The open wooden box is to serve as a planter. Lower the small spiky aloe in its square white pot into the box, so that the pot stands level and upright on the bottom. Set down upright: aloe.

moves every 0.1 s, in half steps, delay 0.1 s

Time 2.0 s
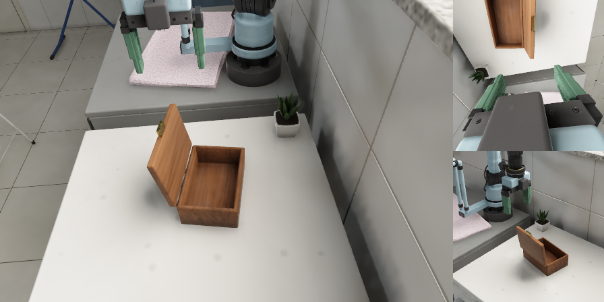C546 R475579372500600500400500495094

hold
R509504504
R523508509
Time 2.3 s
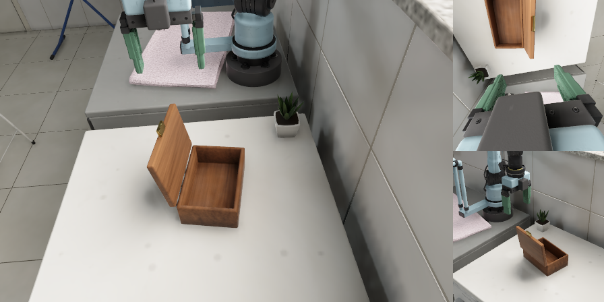C546 R477580373500600500400500495094

R544516517500502500500
R563522525
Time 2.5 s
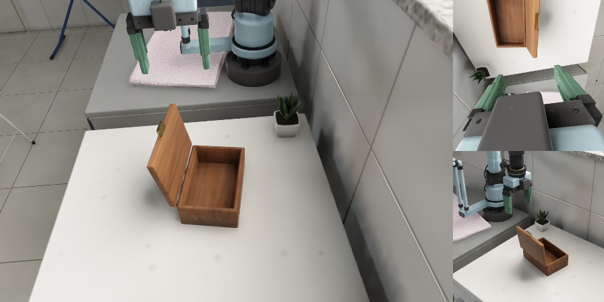C546 R482582374500600500400500495094

R581528531500502500500
R589530534500502500500
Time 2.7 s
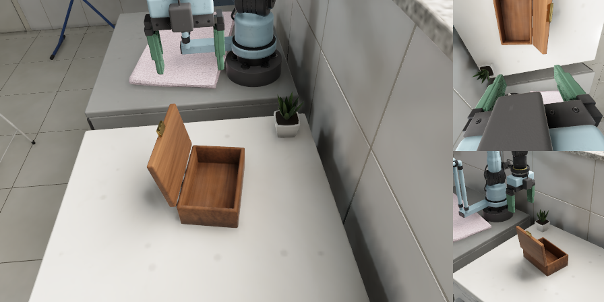C546 R490585378499600500400499496094

R594532537501504498500
R594532537501504498500
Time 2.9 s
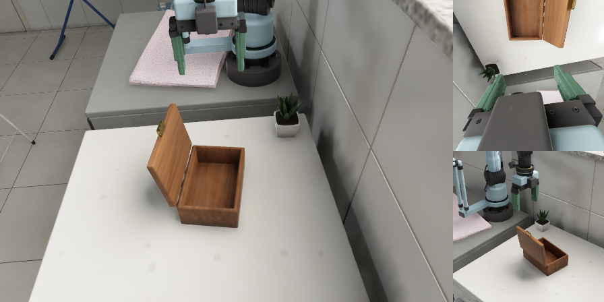C546 R499588381500600500400500497094

R594532537
R594534537500502500500
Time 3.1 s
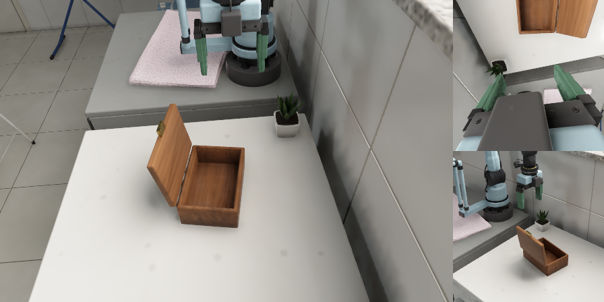C546 R506590384499600500400499498094

R592536536501504498500
R592540536501504498500
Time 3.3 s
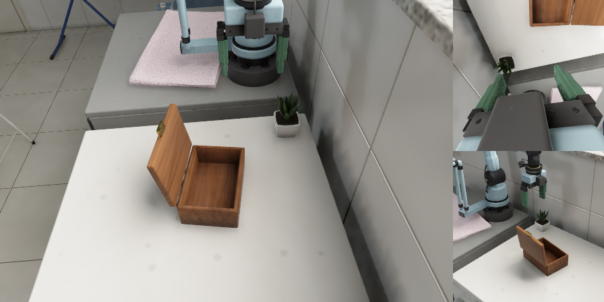C546 R518595388499600500400499500094

R583546532
R572554529501502498500
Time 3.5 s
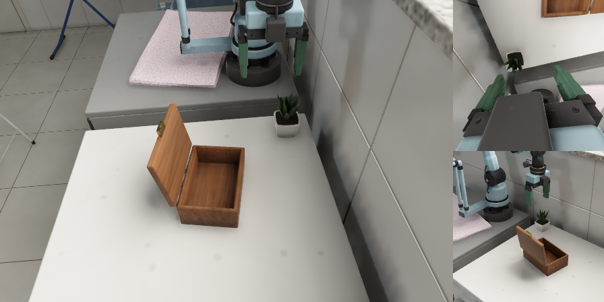C546 R526600392499600500400499500094

R552552520501504498500
R532546510
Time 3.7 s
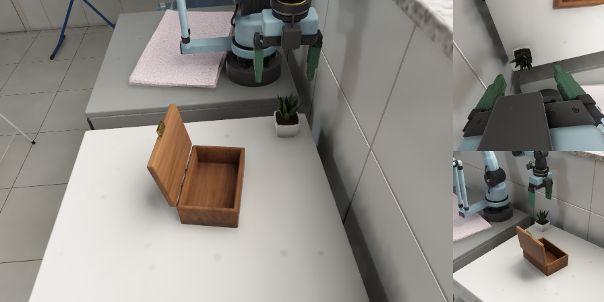C546 R530604393499600500400499501094

R514530505
R506514502
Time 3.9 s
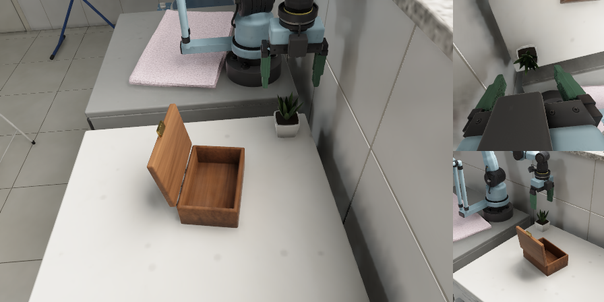C546 R532608394500600501400500502094

hold
hold
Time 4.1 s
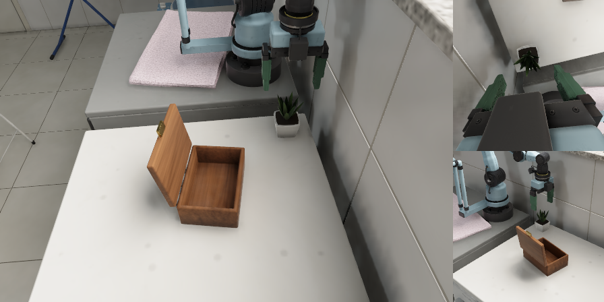C546 R532608394500600501400500502094

hold
R498518496
R495540494
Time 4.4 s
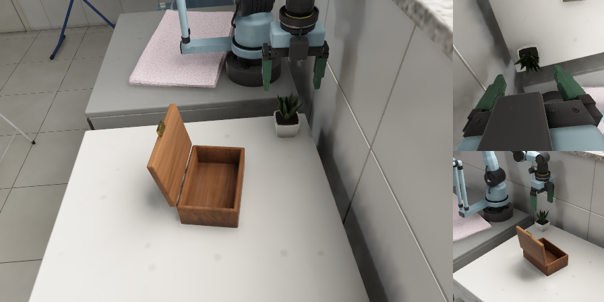C546 R532610393500600501400500502094

R496568492500498500500
R497584493
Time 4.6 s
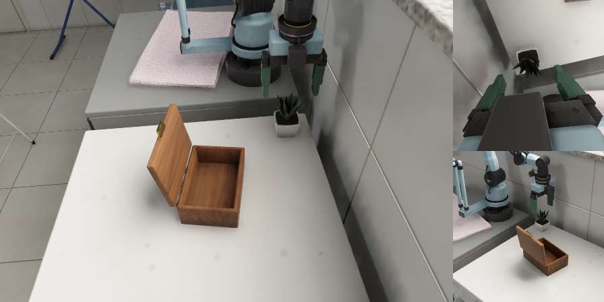C546 R532618393500600501400500501094

R498584496
R498572499
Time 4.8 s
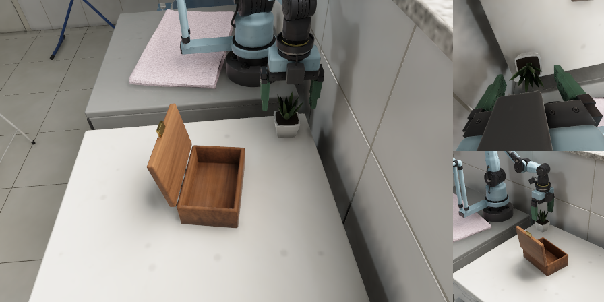C546 R531626392500600501400500501094

R500556500
R500540500
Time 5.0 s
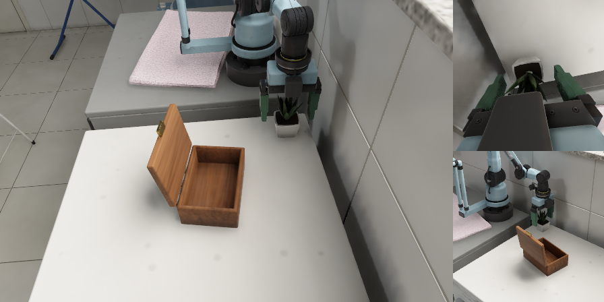C546 R531631392500600501400500501094

R500520500
hold
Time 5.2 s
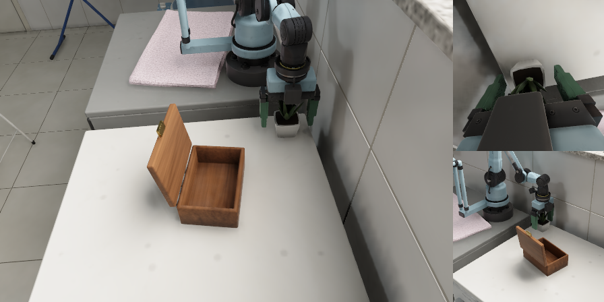C546 R531633392500600501400500501094

hold
R500500500500500500460
R500500500500500500460
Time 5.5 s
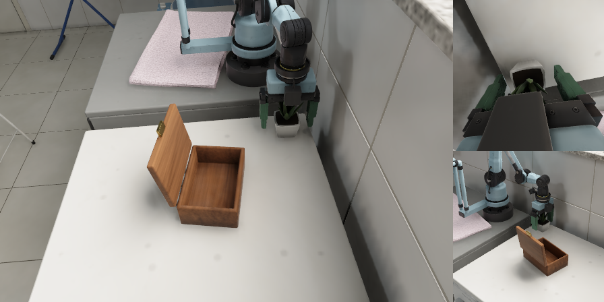C546 R531633392500600501400500501094

R500500500500500500460
R500500500500500500460
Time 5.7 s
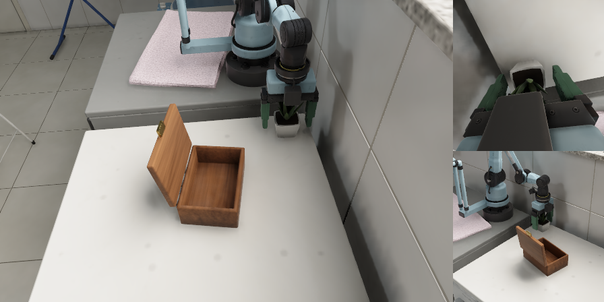C546 R531633392500600501400500501074

R500500500500500500460
R500500500500500500460
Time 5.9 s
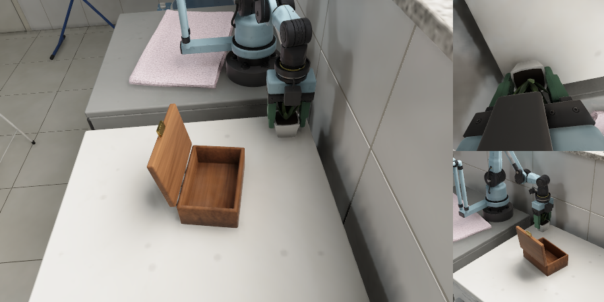C546 R531633392500600501400500501058

R500498500498500499490
R500498500498500499490
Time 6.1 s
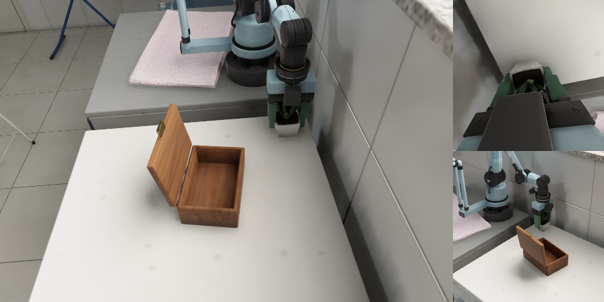C546 R531633392500600500400500501057

R500500500500500500490
R500500500
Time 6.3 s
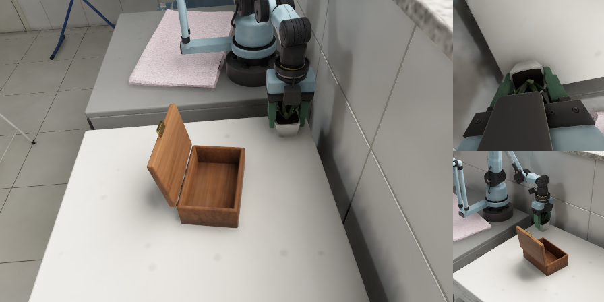C546 R531633392500600500400500501057

hold
hold
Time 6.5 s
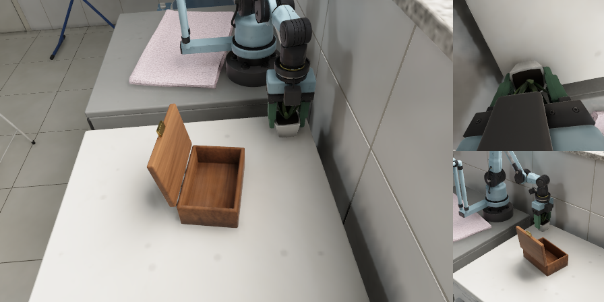C546 R531633392500600500400500501057

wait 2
R500482500500502500500
R500462500500506500500
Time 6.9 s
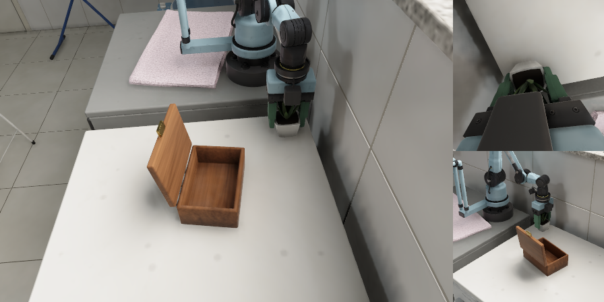C546 R531631392500600500400500502057

R497436498500514500500
R495418494500522500500
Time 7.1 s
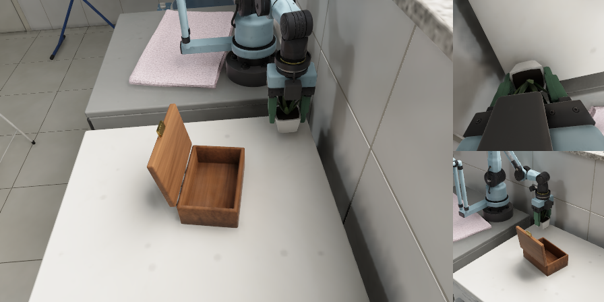C546 R531624392500600500400500507057

R489422487500530500500
R486442482500536500500
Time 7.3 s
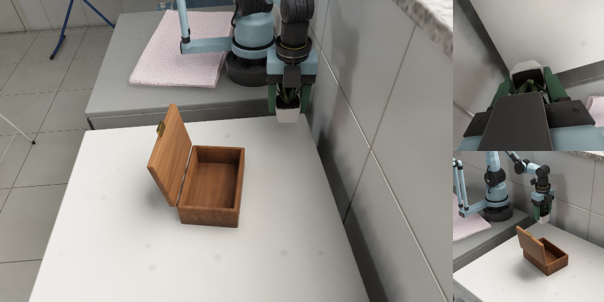C546 R530618391500600500401500515057

R482460477500538500500
R480470476499538502500
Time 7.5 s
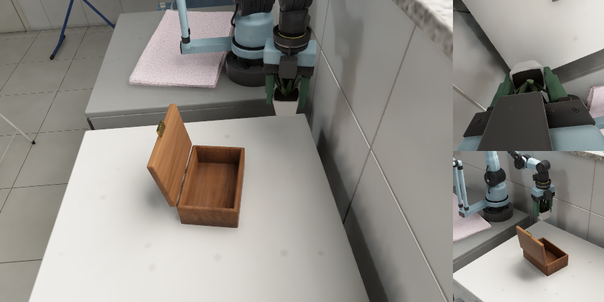C546 R528613389500600501404500528057

R480478476499538502500
R479484475500538500500
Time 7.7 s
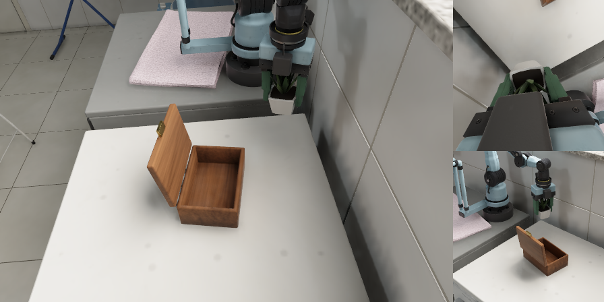C546 R526611387500600500409500541057

R479490475500536500500
R479492475500536500500
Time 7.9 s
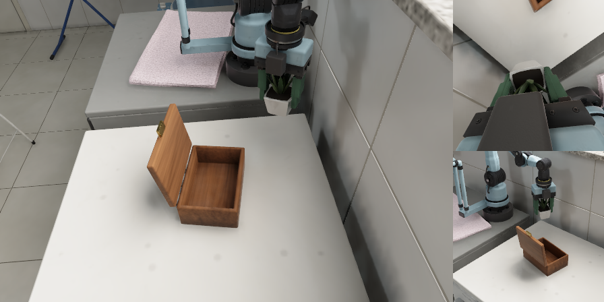C546 R524610384500600500415500552057

R479496475499538502500
R477498474500538500500
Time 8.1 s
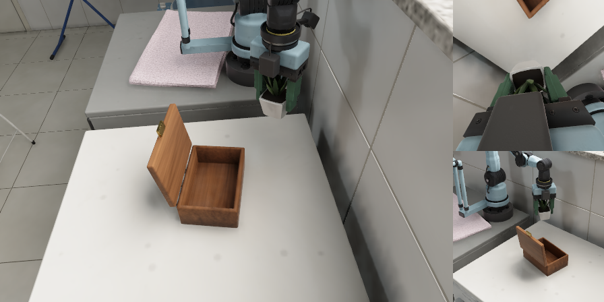C546 R522609382500600500422500563057

R478500472500536500500
R478498472500536500500
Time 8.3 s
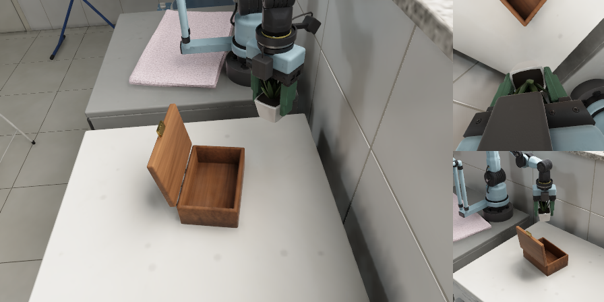C546 R520609379500600501431500572057

R479500475499538502500
R477500474499538502500
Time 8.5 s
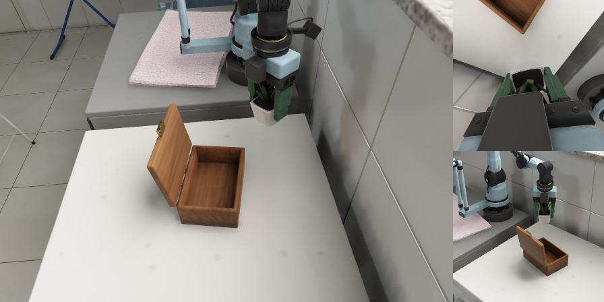C546 R517610376500600500444500583057

R478500472500536500500
R476498471500536500500
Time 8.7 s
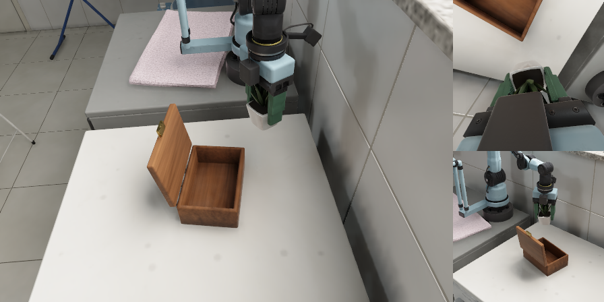C546 R515609373500600501455499589057

R476500471500538500500
R473500469499538502500
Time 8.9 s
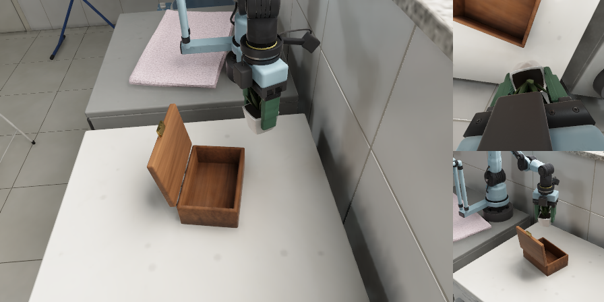C546 R512610370500600501468499595057

R472502468497538500500
R469502464498536499500
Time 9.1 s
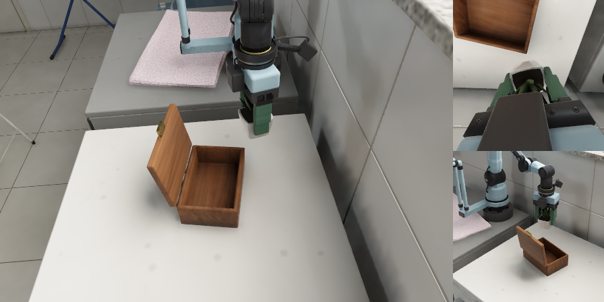C546 R510610367500600500477500597057

R466504458500536500500
R460504452500538500500
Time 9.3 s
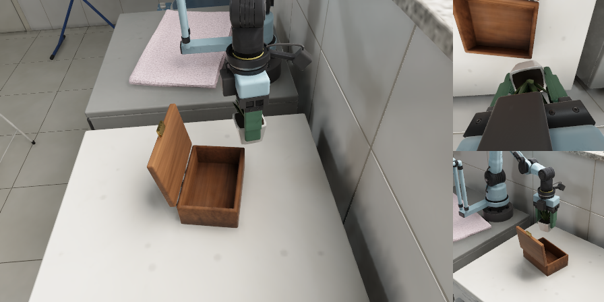C546 R505610362500600500493500600057

R453506445500536500500
R448508439500530500500
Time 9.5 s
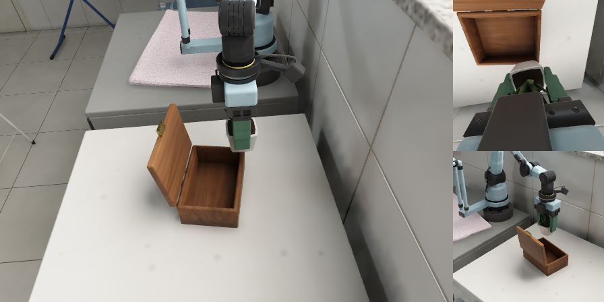C546 R502611358500600500503500600057

R455510446499520502500
R466508461499512502500
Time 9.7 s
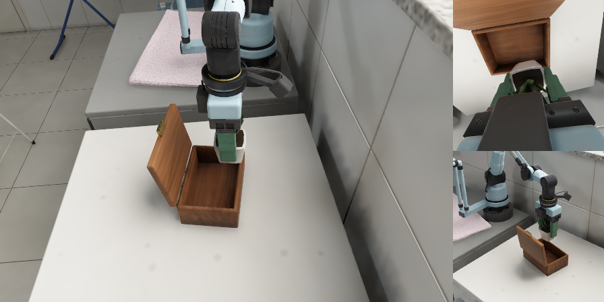C546 R497612352500600500511500599057

R481504479
hold
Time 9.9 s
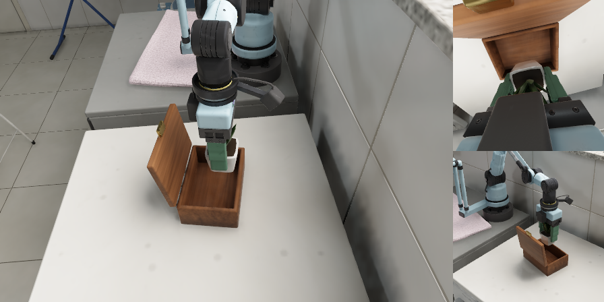C546 R494612349500600500513500599057

hold
hold
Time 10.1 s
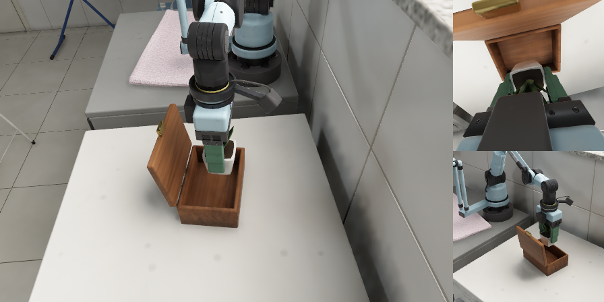C546 R494612349500600500513500599057

R492508501
R482520502
R476536503
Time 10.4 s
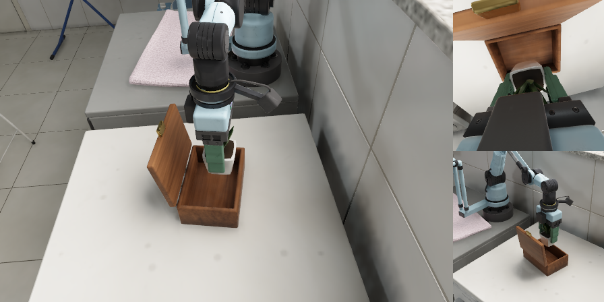C546 R493614350500600500513500599057

R482548502
R489554502
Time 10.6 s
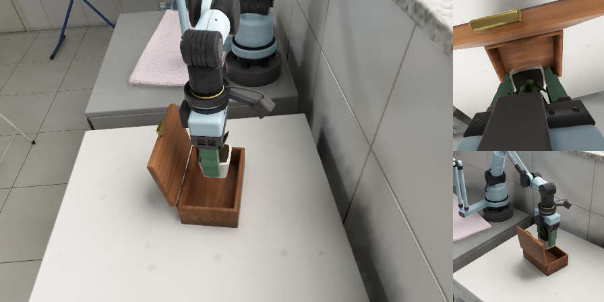C546 R491619350500600500513500599057

R494556501
R497550500
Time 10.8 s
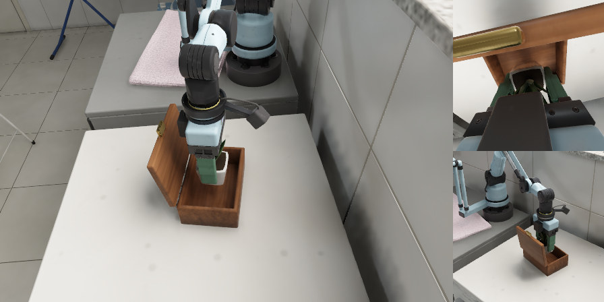C546 R490625350500600500513500599057

R500540500
R500526500
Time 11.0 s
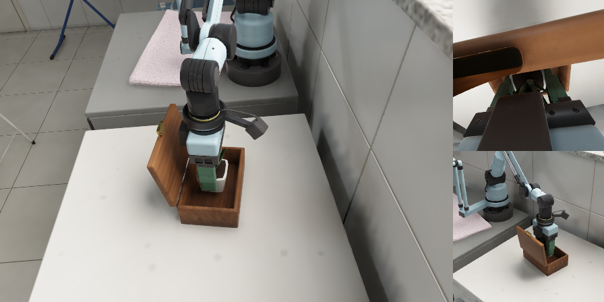C546 R490629350500600500513500599057

R500516500
R500508500
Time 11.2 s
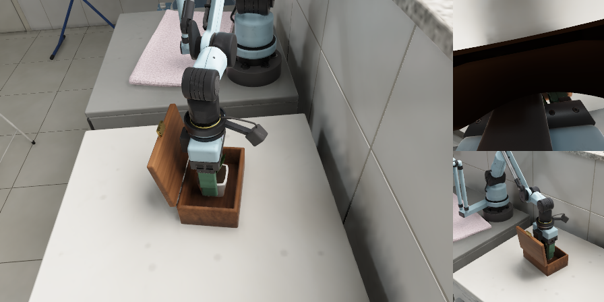C546 R490631350500600500513500599057

hold
hold
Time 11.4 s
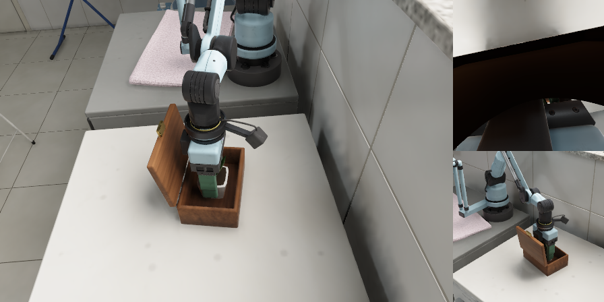C546 R490631350500600500513500599057

R500502500500500500521
hold
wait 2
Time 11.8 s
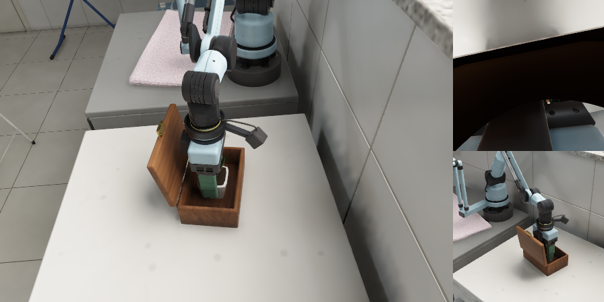C546 R490631350500600500513500599060

hold
hold
